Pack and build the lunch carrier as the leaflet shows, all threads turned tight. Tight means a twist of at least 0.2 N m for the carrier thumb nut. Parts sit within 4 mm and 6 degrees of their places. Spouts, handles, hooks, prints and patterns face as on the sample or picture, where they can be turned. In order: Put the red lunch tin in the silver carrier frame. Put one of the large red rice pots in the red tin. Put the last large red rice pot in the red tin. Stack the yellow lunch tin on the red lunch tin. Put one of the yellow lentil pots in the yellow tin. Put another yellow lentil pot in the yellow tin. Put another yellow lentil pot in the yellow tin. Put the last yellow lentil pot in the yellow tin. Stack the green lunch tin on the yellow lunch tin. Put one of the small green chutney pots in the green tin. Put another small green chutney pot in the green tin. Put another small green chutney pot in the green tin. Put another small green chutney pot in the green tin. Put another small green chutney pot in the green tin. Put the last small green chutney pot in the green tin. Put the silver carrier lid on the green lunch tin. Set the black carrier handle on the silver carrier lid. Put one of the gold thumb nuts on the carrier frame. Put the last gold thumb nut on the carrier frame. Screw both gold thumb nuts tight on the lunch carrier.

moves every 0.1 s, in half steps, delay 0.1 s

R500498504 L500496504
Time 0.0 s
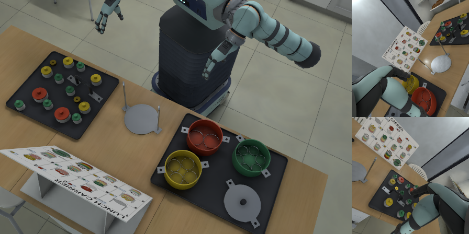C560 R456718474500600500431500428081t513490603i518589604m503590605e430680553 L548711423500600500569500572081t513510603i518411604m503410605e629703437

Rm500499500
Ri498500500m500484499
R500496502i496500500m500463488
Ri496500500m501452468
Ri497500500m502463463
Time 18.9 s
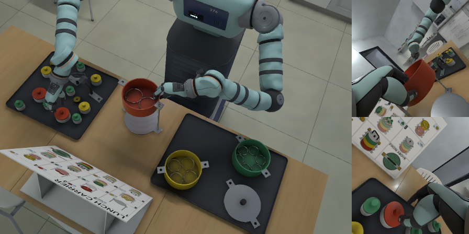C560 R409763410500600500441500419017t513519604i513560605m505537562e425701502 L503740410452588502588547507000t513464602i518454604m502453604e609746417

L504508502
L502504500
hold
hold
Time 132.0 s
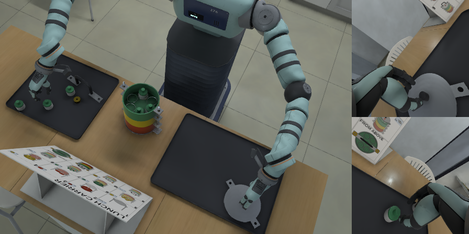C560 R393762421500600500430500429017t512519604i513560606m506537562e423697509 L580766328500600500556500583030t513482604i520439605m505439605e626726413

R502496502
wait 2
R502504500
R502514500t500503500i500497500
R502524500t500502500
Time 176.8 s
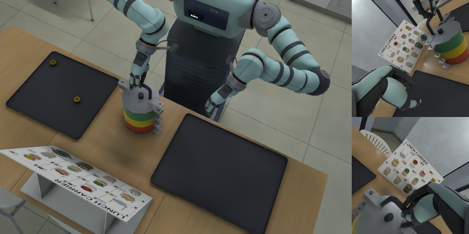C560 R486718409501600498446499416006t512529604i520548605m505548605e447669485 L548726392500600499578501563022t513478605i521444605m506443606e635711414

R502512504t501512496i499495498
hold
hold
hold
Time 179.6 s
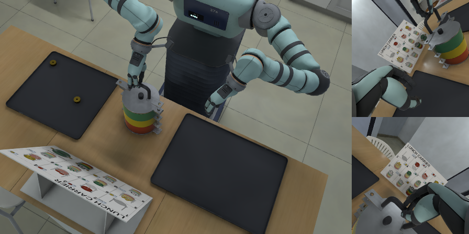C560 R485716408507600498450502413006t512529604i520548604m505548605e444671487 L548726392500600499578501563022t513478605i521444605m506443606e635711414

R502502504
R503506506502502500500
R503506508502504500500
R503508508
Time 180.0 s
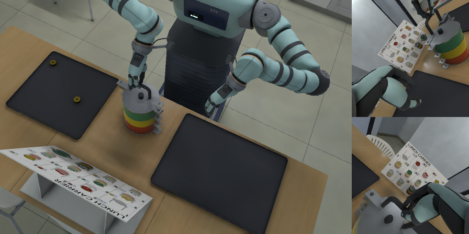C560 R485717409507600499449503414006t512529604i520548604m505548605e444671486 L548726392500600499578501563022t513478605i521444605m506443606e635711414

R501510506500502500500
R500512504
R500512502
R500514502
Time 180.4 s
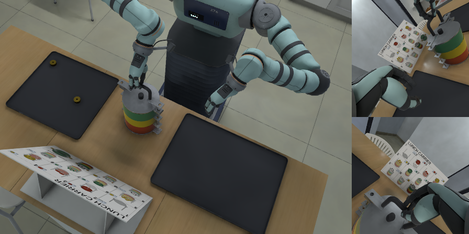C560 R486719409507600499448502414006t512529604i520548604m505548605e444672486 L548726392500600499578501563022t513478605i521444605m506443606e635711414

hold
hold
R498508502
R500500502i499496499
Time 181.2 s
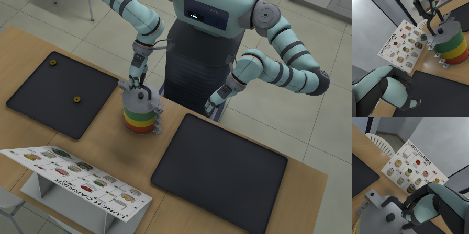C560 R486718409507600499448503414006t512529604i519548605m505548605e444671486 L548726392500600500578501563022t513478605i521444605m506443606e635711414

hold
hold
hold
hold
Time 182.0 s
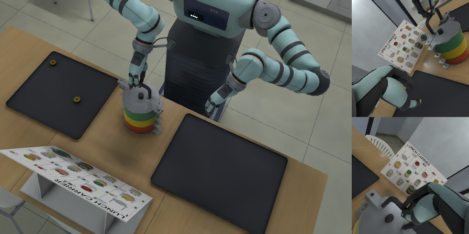C560 R486717409507600498449501414006t512529604i519548605m505548605e444671487 L548726392500600499578501563022t513478605i521444605m506443606e635711414

R500514504
R500514502498500500500
R500514502
hold
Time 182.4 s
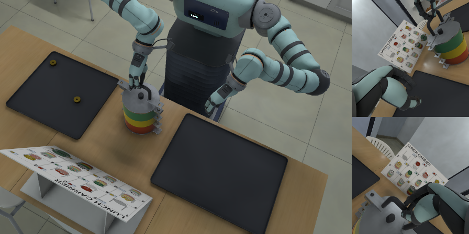C560 R486719409507600496450500413007t512529604i519548605m505548605e443672487 L548726392500600499578501563022t513478605i521444605m506443606e635711414

R500512502
hold
hold
R500506502
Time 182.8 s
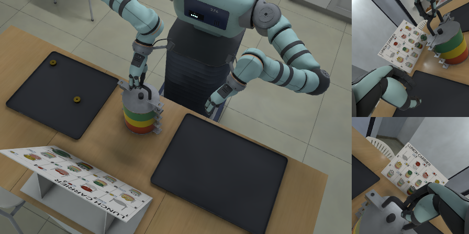C560 R486720409507600495450500413007t512529604i519548605m505548604e443672487 L548726392500600499578501563022t513478605i521444605m506443606e635711414

R500500502
R500492502
R500486504
R500482504
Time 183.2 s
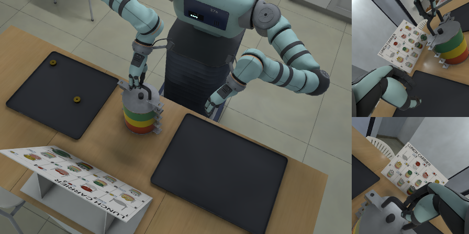C560 R486719409507600496450500413007t512529604i519549605m505548605e443672487 L548726392500600500578501563022t513478605i521444605m506443606e635711414

R502482504
R500486504
hold
hold
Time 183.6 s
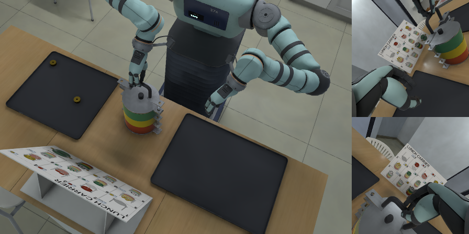C560 R486716410507600496450500413007t512529604i519549605m505548605e443671488 L548726392500600499578501563022t513478605i521444605m506443606e635711414

R500498502
hold
hold
R500502502502500500500
R500508502
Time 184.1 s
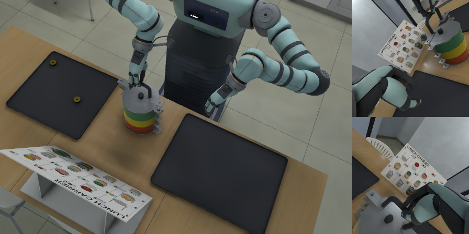C560 R486716409507600496450500413007t512529604i519549605m505548605e443671488 L548726392500600499578501563022t513478605i521444605m506443606e635711414

R500514502
R500516502500498500500
R500514502
R500514502
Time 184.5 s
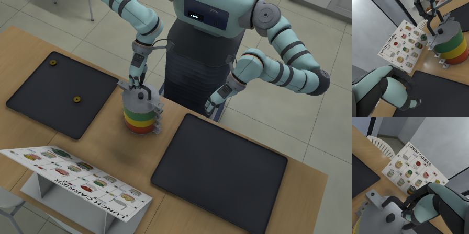C560 R486719409507600497451501413007t512529604i519549605m505548605e443672487 L548726392500600499578501563022t513478605i521444605m506443606e635711414

R500514502
R500512502
hold
hold
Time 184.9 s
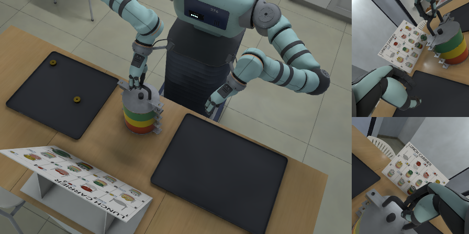C560 R486720409507600497451501413007t512529604i519549605m505548605e443673487 L548726392500600499578501563022t513478605i521444605m506443606e635711414

R500498502
R502484504t501506498i500496499
R501478506i500496499
R502478504
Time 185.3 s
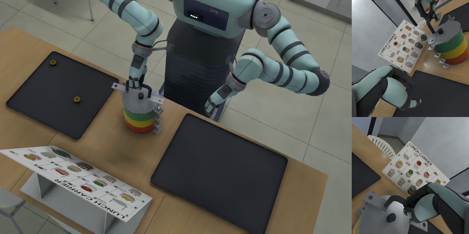C560 R486720409507600497451501413000t513537602i519546604m505544603e443673487 L548726392500600499578501563022t513478605i521444605m506443606e635711414

R500480502
R498484502
R498490502
R500494502
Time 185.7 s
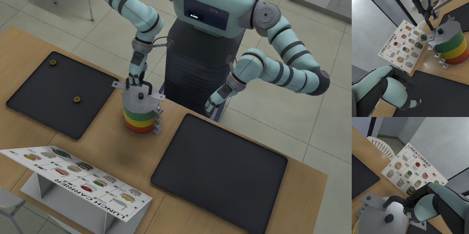C560 R486717409507600497451501413000t513537602i519545604m505543603e444671487 L548726392500600499578501563022t513478605i521444605m506443606e635711414

Ri499496499
hold
R500498504500502500500
R500498504500506500500t501504499m500498499
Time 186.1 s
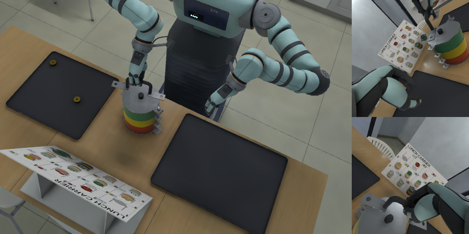C560 R486717409507600497450501413000t513536602i519545604m505543603e444671487 L548726392500600499578501563022t513478605i521444605m506443606e635711414

R502496504500512498500
R502496504500518496500
R502496504500518496500i499496498
R502496504500518498500
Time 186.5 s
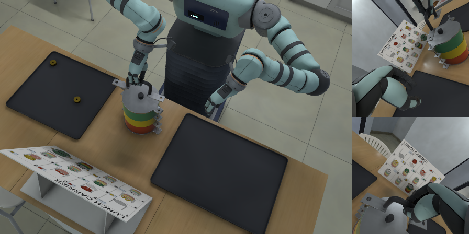C560 R486717410509600497442502419000t513536602i519544604m505543603e445670486 L548726392500600499578501563022t513478605i521444605m506443606e635711414

R500498504500520498500m500498499
R500498504500520496500
R502496504500520496500
R501496506500520496500m500498500
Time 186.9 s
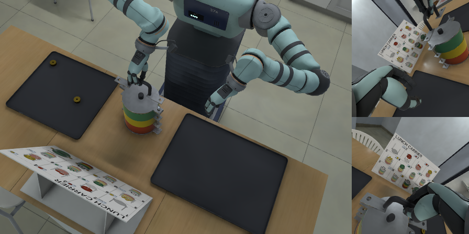C560 R486717410510599496431504428000t513536602i519544604m505543603e447669485 L548726392500600499578501563022t513478605i521444605m506443606e635711414

R499498506500518496500
R500498504500516498500t500505499
R502496504500514498500
R502496504500510498500m500498499
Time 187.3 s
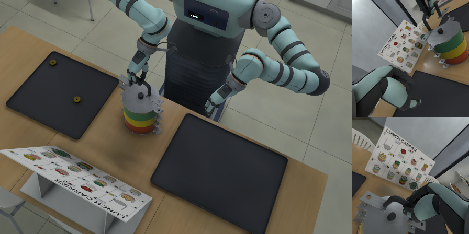C560 R486717410512599495422506438000t513536603i519544604m505543603e449668484 L548726392500600499578501563022t513478605i521444605m506443606e635711414

Rt501506498i500496499m500497499
hold
Ri499495499
Ri499495498
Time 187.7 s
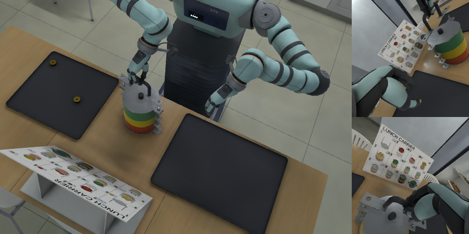C560 R486717410513599495420507441000t513536603i520544604m505542604e450668483 L548726392500600499578501563022t513478605i521444605m506443606e635711414

R498498502502500498500m500497498
R498500500506502499500t500507498i499495498
R498508502
R500516502m500497499
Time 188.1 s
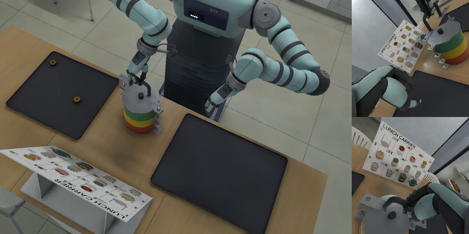C560 R486717410513599497419509442000t513536603i520544604m505542603e450668483 L548726392500600499578501563022t513478605i521444605m506443606e635711414

R500516502i499495498
R500512502t501507497i499494498m500496499
R500506504
Rt501508497m499495498
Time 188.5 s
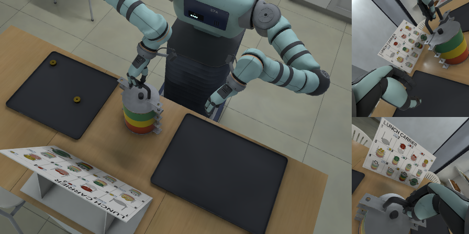C560 R486721410513599497419509442000t513536603i520543604m505542604e450669482 L548726392500600499578501563022t513478605i521444605m506443606e635711414

hold
hold
R502500504500502498500
R504504504500504496500m500497498
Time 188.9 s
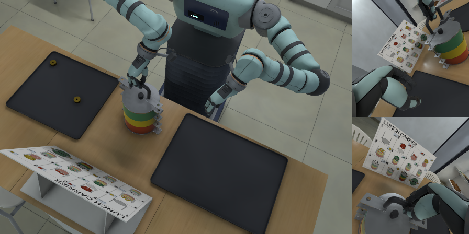C560 R486721410513599497419509442000t513536603i520543604m504541604e450670482 L548726392500600499578501563022t513478605i521444605m506443606e635711414

R504508502500504496500
R502512502
R500514504
R500512504
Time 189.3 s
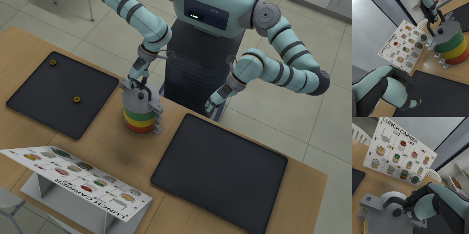C560 R487724410515599497418511444000t513536603i520543605m505541604e449671481 L548726392500600499578501563022t513478605i521444605m506443606e635711414

R500506502
hold
hold
hold
R498500504
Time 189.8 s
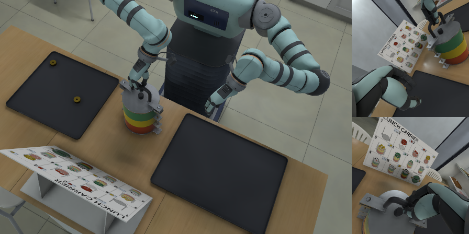C560 R487726410515599497418511444000t513536603i520543605m505541604e449672481 L548726392500600499578501563022t513478605i521444605m506443606e635711414

R498504502498498498500
R500506502
R500506504t501506498i498496498
R500504504t500502499i499499499m500499499
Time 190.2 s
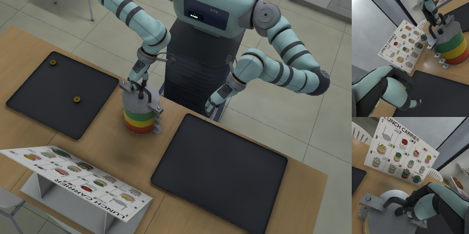C560 R487727410516599497419512443000t513536603i520543605m505541604e448673481 L548726392500600499578501563022t513478605i521444605m506443606e635711414

R500502502t500499500i500501500m500501500
Rt500499500i501501500m500502500
Rt500498500i501502500m500502500
Rt500497500i500502500m500503500
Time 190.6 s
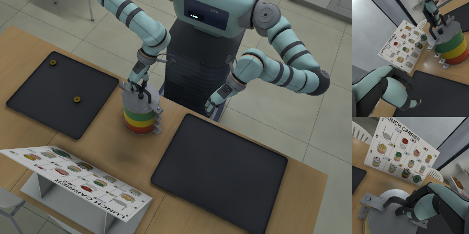C560 R487728410516599497419512443000t513534604i520545605m505543604e448674480 L548726392500600499578501563022t513478605i521444605m506443606e635711414

Rt500494500i500506500m500507500
Rt500487501i500512501m500513501
Rt500489501i500511501m500513501
Ri500508501
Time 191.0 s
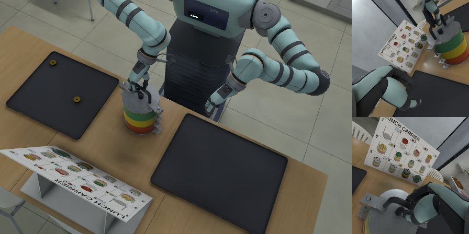C560 R487728410516599497419512443013t513526604i520553605m505552604e448674480 L548726392500600499578501563022t513478605i521444605m506443606e635711414

Rt500496500m501504501
hold
Ri500501500m501501500
hold
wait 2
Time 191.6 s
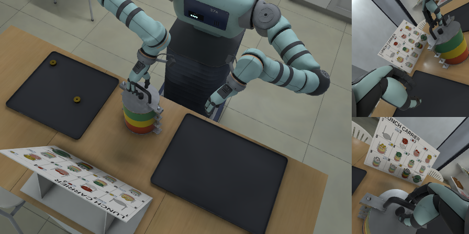C560 R487728410516599497419512443025t513521604i520558606m506558605e448674480 L548726392500600499578501563022t513478605i521444605m506443606e635711414

R500486504
R498472504
R491452505
R483438508
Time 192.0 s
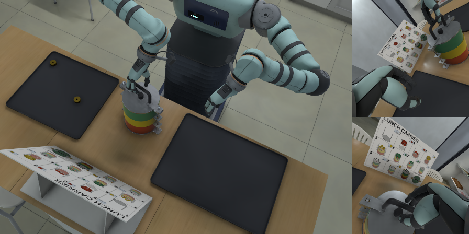C560 R486724410516599497419512443025t513521604i520558606m506559605e448672481 L548726392500600500578501563022t513478605i521444605m506443606e635711414

R464442514500498500500
R446460518500498502500t500497500i500503499m500503500
R427492522501494506500t500494500i500505499m500505500
R417518525501490508500i500505500
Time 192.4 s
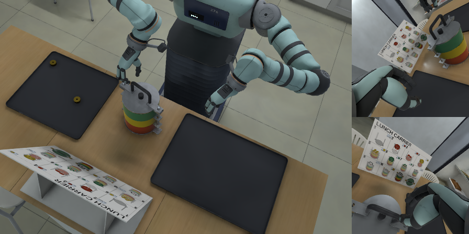C560 R477715413515599497420511442028t513519604i520560605m506560605e445668488 L548726392499600499578501563022t513478605i521444605m506443606e635711414

R413534527501492508500
R415542527501494508500
R417544527499492508500
R417546527499492506500
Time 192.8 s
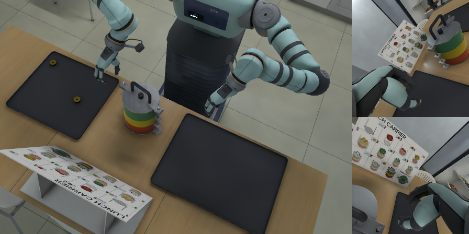C560 R458723418509600499423506436036t512515604i520564605m506564605e436672498 L548726392500600500578501563022t513478605i521444605m506443606e635711414

R415546527501494506500
R415546527501494506500
R419550525501492508500
R425556524501492508500
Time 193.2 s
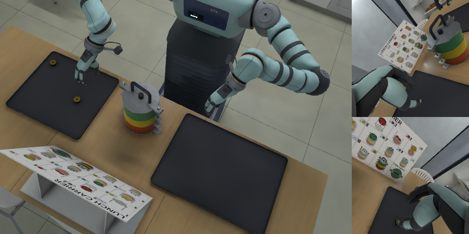C560 R439734424505600500427503432036t512515604i520564605m506564605e428679509 L548726392500600499578501563022t513478605i521444605m506443606e635711414

R433566521499494508500
R444574518499496506500
R454582515
R464588512
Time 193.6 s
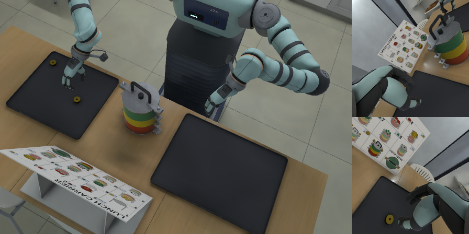C560 R425750428500600500430500429036t512515604i520564605m506564605e424686516 L548726392500600499578501563022t513478605i521444605m506443606e635711414

R479584510
R489570505
R496548504
R500528502
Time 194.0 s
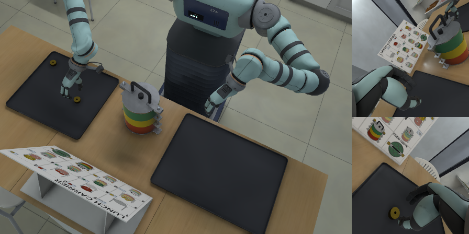C560 R420768429500600500429501429036t512515604i520564605m506564605e423694514 L548726392500600499578501563022t513478605i521444605m506443606e635711414

R502512502
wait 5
R502496500
hold
R502496500
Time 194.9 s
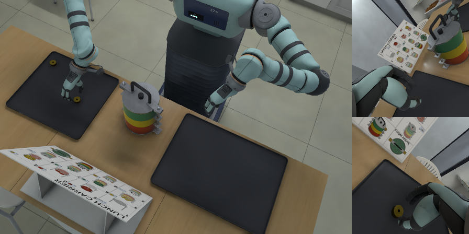C560 R420771429500600500429500429036t512515604i520564605m506564605e423696514 L548726392500600499578501563022t513478605i521444605m506443606e635711414

hold
hold
R502504502500498500500
R502512500t500503500i500497500m500498500
R502520500t500504500i500498500m500499500
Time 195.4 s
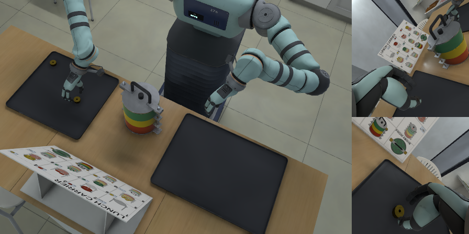C560 R420772429500600500430500429036t512515604i520564605m506564605e423696513 L548726392500600499578501563022t513478605i521444605m506443606e635711414

R502528500t500502500i500498500m500498500
R502524500t500504500i500495500m500496500
R502516502t500504500
Ri500495500m500496500
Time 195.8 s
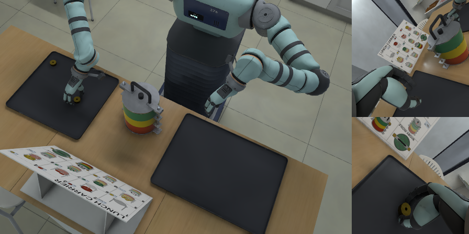C560 R420777429500600500430500429029t513519604i520560605m506560605e423699512 L548726392500600499578501563022t513478605i521444605m506443606e635711414

Rt500503500i500495500m500496500
R502498502t500503500i500495500m500496500
Rt500499500i500499500m500496500
Rm500495500
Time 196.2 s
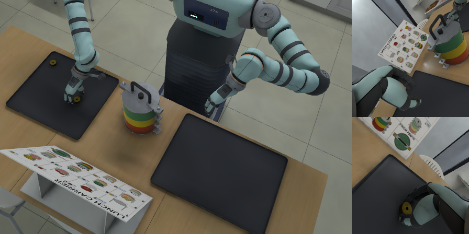C560 R420778429500600500430500429023t513521604i521556606m506556605e423699511 L548726392500600499578501563022t513478605i521444605m506443606e635711414

R502496502t500505499i499496499m500499499
R502486502t501511498i499494499m499498499
R500472502t501514497i499493498m499498498
R502448502t501510498i499495499
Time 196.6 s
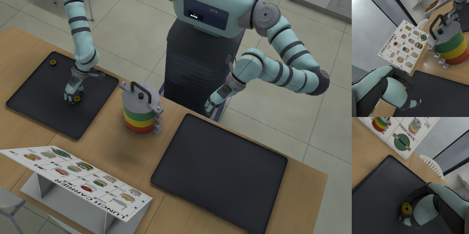C560 R420776429500600500430500429021t512521604i520555606m505555605e423699512 L548726392500600500578501563022t513478605i521444605m506443606e635711414

R504426500i499494498m500496499
R508408499
R517400496t501511497i499493498
R529400491t502512497i499493498m500495498
